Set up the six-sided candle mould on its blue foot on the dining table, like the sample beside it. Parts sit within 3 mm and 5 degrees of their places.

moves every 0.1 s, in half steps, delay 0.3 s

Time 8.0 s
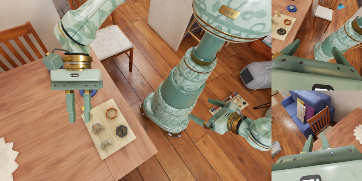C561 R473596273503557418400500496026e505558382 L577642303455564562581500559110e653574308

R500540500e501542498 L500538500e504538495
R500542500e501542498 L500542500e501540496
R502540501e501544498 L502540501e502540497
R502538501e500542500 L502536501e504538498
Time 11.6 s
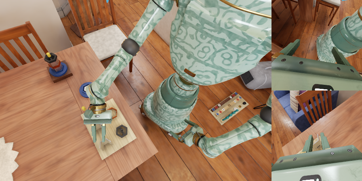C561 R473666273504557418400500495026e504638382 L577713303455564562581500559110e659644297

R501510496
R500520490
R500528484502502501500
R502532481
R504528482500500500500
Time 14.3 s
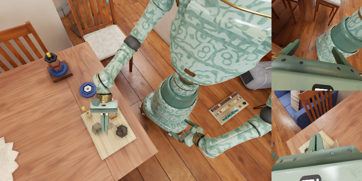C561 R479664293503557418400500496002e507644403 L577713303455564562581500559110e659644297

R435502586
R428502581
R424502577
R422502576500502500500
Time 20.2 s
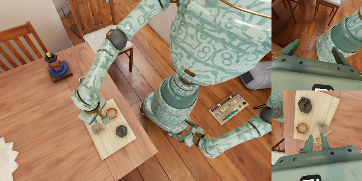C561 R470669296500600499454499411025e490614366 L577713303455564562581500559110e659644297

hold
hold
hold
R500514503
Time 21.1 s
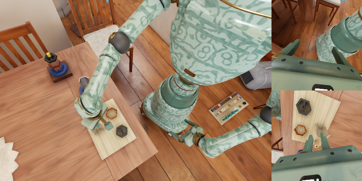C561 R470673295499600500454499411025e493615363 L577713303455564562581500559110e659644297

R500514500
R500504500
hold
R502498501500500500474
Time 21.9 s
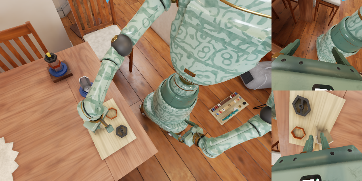C561 R470680295500600500454500411003e495616362 L577713303455564562581500559110e659644297

hold
R499488502
R499474504500496500500
R497458510500470500500
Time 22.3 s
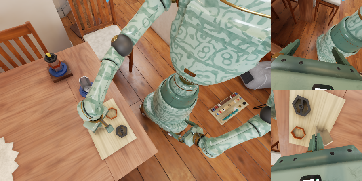C561 R470681295500600500454500411003e495616362 L577713303455564562581500559110e659644297

R494452521500442500500
R488454534500422500500
R484460546501412498500
R479468555501406498500
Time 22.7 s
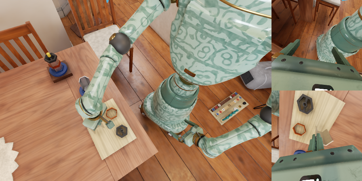C561 R469672298499600499482499402003e491616366 L577713303455564562581500559110e659644297

R478476559501406498500
R474486561500406500500
R472492562500404500500
R469500562501406498500
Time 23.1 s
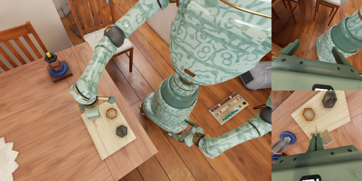C561 R465665310500600499550499413003e484616378 L577713303455564562581500559110e659644297

R466506560501408498500
R464510555500408500500
R462512554500404500500
R462514554500406500500
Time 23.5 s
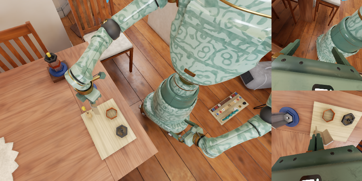C561 R457666323501600499594499467003e480617390 L577713303455564562581500559110e659644297

R462516554500408500500
R461516553499406502500
R462516551499406502500
R466514550500412503500
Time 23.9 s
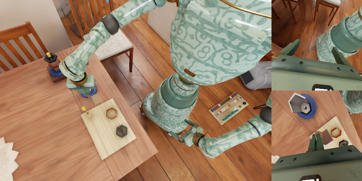C561 R450669333501600500596499528003e479617399 L577713303455564562581500559110e659644297

R471510543502424501500
R479508529500446500500
R486504517500468500500
R494502508500484500500
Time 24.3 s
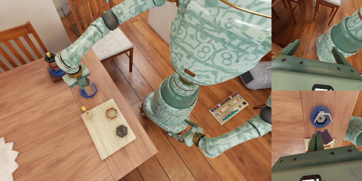C561 R442672344501600500556500583003e478617406 L577713303455564562581500559110e659644297

hold
R502498501
hold
hold
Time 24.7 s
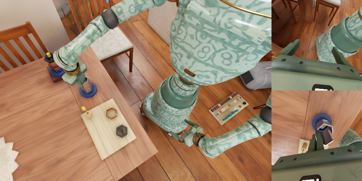C561 R440673346500600500547500588003e478617407 L577713303455564562581500559110e659644297

hold
R499502504
R497506508500498500500
R495508509
R497508510
R498512506
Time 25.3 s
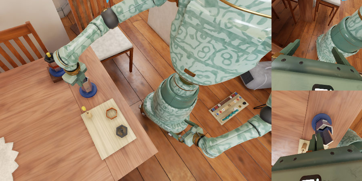C561 R440674347501600500546500589003e478617408 L577713303455564562581500559110e659644297

R500514503499500502500
R502516501
R500516500
R500510500
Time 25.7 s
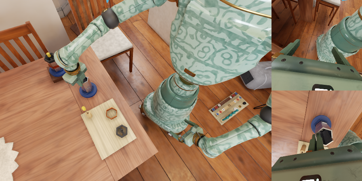C561 R439677348500600500546500589003e479618408 L577713303455564562581500559110e659644297

hold
R502500501
hold
hold
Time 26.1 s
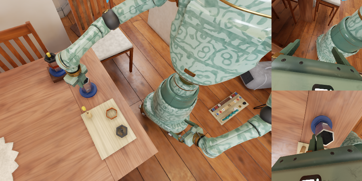C561 R439679348500600500546500589003e479619408 L577713303455564562581500559110e659644297

R502500501500500500516
hold
hold
hold
hold
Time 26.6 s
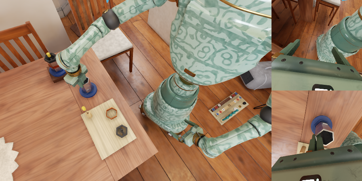C561 R440679348500600499546501589019e479619408 L577713303455564562581500559110e659644297

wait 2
R500488500
R500474500
R504460498500498500500
R509452495500496503500e495492506
R520456485500486513500
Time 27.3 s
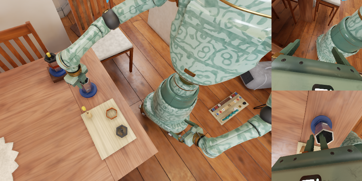C561 R440676348500600499546501589019e479618409 L577713303455564562581500559110e659644297

R537466473499476524500
R557484461498466534500
R571502452498458542540
R575522447498454544540
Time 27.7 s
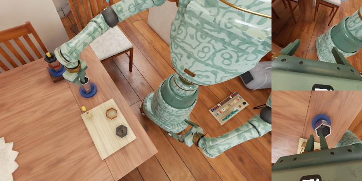C561 R443668346493600499539504592019e478617412 L577713303455564562581500559110e659644297

R572536447500454546540
R571548449498454547526
R571554449497454546500
R567554451497456546500
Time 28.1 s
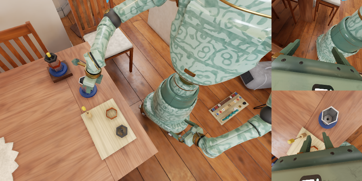C561 R460671334460591489501512599062e484625412 L577713303455564562581500559110e659644297

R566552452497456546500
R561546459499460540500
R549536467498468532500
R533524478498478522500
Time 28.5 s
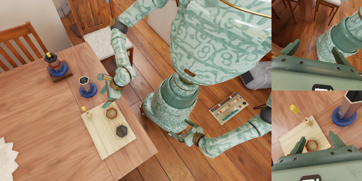C561 R475683323438573469464508593079e491634409 L577713303455564562581500559110e659644297

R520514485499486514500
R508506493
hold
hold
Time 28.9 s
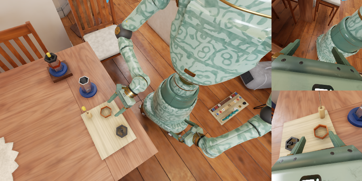C561 R483689318433561458448501585079e495637406 L577713303455564562581500559110e659644297

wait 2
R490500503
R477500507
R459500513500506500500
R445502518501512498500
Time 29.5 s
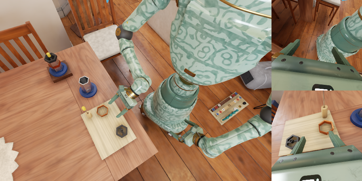C561 R483689317433560457446501584079e495637406 L577713303455564562581500559110e659644297

R446510513501512498500
R453518504
R467524497
R478526493
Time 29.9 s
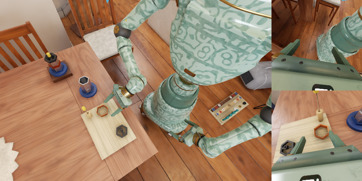C561 R472691320431561462452501588079e492634407 L577713303455564562581500559110e659644297

R485522493
R489518494
hold
hold
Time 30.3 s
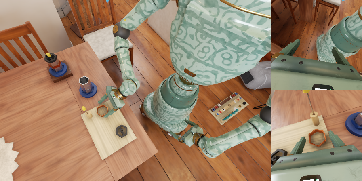C561 R467696319430561462453501588079e492634405 L577713303455564562581500559110e659644297

hold
R499500502500500500460
R499500502500500500460
R500500500500500500460
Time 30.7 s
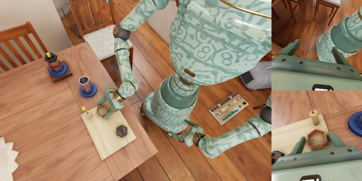C561 R466697318430561462453501588079e492634404 L577713303455564562581500559110e659644297

R500500500500500500490
R500500500500500500490
R500500500500500500490
hold
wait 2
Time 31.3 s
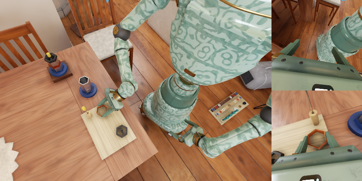C561 R466697318430561462453501588058e492634404 L577713303455564562581500559110e659644297

hold
R500488500
R499472502
R491448511
R483428525500498500500
R472420539
R463418547499498502500
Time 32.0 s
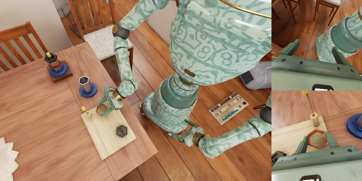C561 R465691319431561462452501588058e490632406 L577713303455564562581500559110e659644297

R457418555499496502500e459434565
R452426561500496500500
R447442570500496500500
R443458575
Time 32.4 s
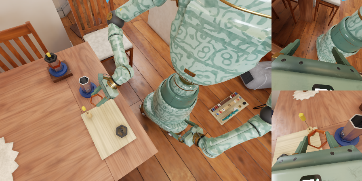C561 R458674329431561460450501587058e482621419 L577713303455564562581500559110e659644297

R444482573500496500500
R451500566
R463506550
R479506529
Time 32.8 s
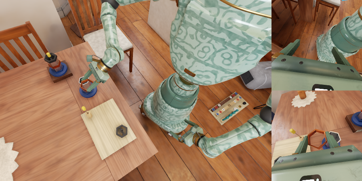C561 R444665346433561458447501585058e478606434 L577713303455564562581500559110e659644297

R490504515
hold
hold
hold
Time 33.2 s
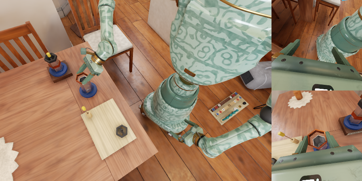C561 R440667352433561458447501585058e478601440 L577713303455564562581500559110e659644297

R500498500499498502500
hold
R502500501500500500500
hold
hold
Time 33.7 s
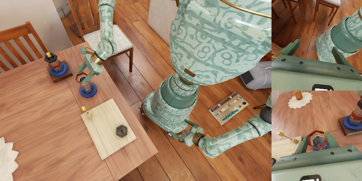C561 R440667352433560457447501585058e478600440 L577713303455564562581500559110e659644297

R503502500
R503508500
R502512501
R503512502
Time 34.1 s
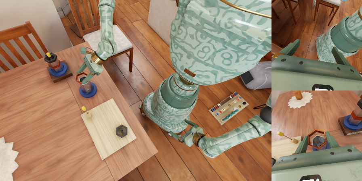C561 R441667352433561457447501585058e478601440 L577713303455564562581500559110e659644297

R503514502
R502520501501500498500
R501530498
R500542500
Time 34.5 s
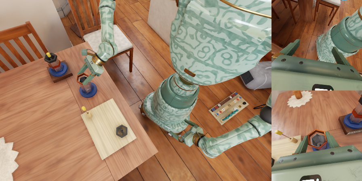C561 R441670352433561457447501585058e478602439 L577713303455564562581500559110e659644297

R502552501
R502554501
R502542501
R502526501
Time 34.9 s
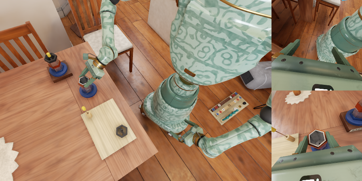C561 R441681352433561458447501585058e479608437 L577713303455564562581500559110e659644297

R502512501
R503504500500498500500
hold
hold
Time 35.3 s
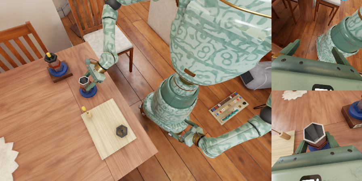C561 R441686352433561458447501585058e481612435 L577713303455564562581500559110e659644297

hold
R502500501500500500517
hold
hold
hold
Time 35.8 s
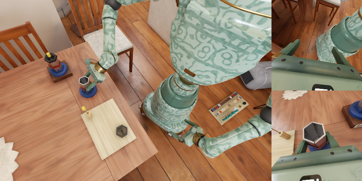C561 R441686352433561457446501584076e481612435 L577713303455564562581500559110e659644297

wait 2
R508496506
R518490512
R537484521
R550478527
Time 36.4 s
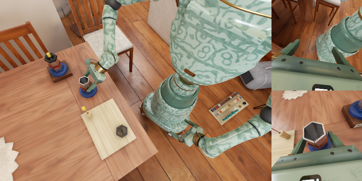C561 R442686353433561457446501584075e481611436 L577713303455564562581500559110e659644297

R562480521
R570482505
R576490478
R580496454500500500504e513550467
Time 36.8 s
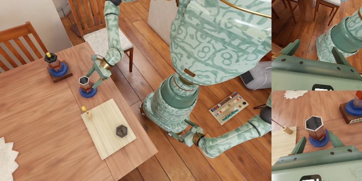C561 R452682358434561457446501584075e482608441 L577713303455564562581500559110e659644297

R575504434e517566450
R562508422e522572436
R554512415e529572428
R551514413e534566422
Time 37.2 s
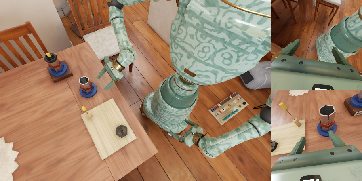C561 R469681349433561457446501584079e485618435 L577713303455564562581500559110e659644297

R549514412e536560419
R548514410e539552416
R548514410500500500500e540544414
R547512412e543534414
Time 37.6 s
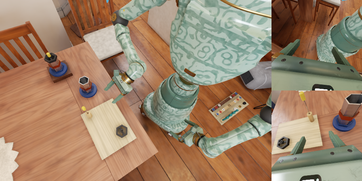C561 R481684327433561457446500584079e492632418 L577713303455564562581500559110e659644297

R548512410e544528412
R547512412499500502500e545520414
R542512421e542512421
R538510433
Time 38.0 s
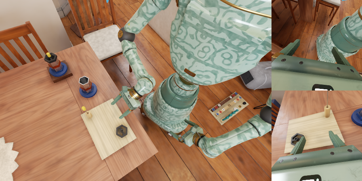C561 R490687310433561458447500585079e501641399 L577713303455564562581500559110e659644297

R527508453
R516504470
R506500487
hold
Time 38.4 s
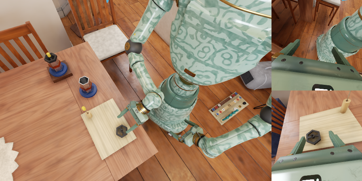C561 R498690295432561458447500585079e510642384 L577713303455564562581500559110e659644297

hold
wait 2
R496508499
R488518496
R483524492
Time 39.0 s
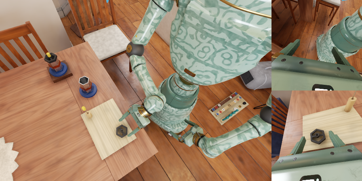C561 R499690293433561458447500585079e510642383 L577713303455564562581500559110e659644297

R483526489
R485524490
R488518493
R495508496
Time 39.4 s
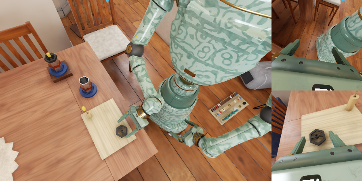C561 R496695292433560458447500585079e510641380 L577713303455564562581500559110e659644297

hold
hold
R499500502498500499460
R499500502498500499460
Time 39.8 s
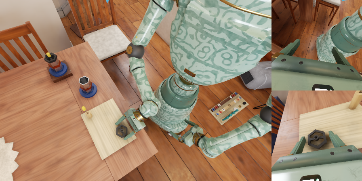C561 R494697290433561458447500585079e511641379 L577713303455564562581500559110e659644297

R502500501500500500460
R502498501500500500490
R500498500500500500490
R500500500500500500490
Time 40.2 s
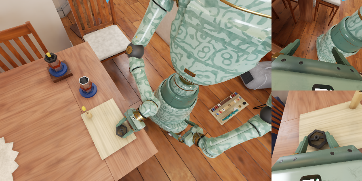C561 R494697291433561457447501585058e510641379 L577713303455564562581500559110e659644297

hold
hold
hold
hold
R499488502
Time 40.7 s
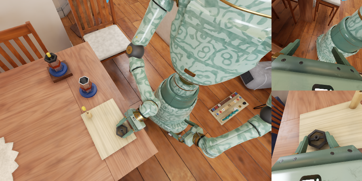C561 R494697291433561457447501585058e511641379 L577713303455564562581500559110e659644297

R496474505
R488456516
R474444530
R458440546
R447442560
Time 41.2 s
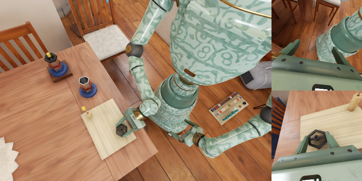C561 R493692292433561457447501585058e508641382 L577713303455564562581500559110e659644297

R440448570e441474571
R437456573
R433462575
R435468576
